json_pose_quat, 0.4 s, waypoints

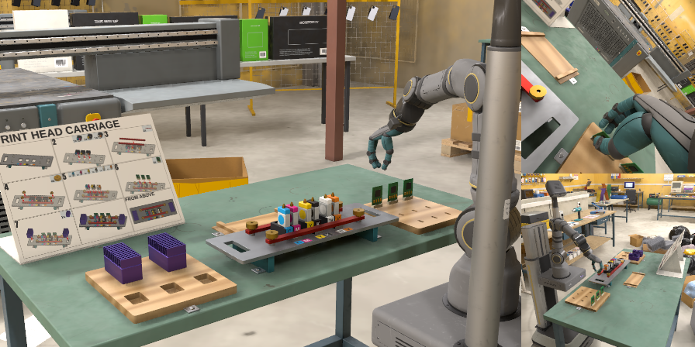R 472 -118 972, -1 1 -100, 100 2 -1, 13, tips 13 27 103, 20 52 104, 5 52 104. Base. Camera -693 1029 1390, 80 -54 -26, -56 -83 -1
{"arm": {"position": [0.472, -0.118, 0.972], "rotation": [0.009, -0.699, -0.715, 0.001], "gripper": 0.013, "thumb": [0.013, 0.027, 0.103], "index": [0.020, 0.052, 0.104], "middle": [0.005, 0.052, 0.104]}, "base": [0.000, 0.000, 0.000]}

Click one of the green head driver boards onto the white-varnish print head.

{"arm": {"position": [0.530, -0.167, 0.921], "rotation": [0.001, -0.699, -0.715, 0.001], "gripper": 0.018, "thumb": [0.013, 0.024, 0.104], "index": [0.020, 0.054, 0.105], "middle": [0.005, 0.054, 0.105]}}
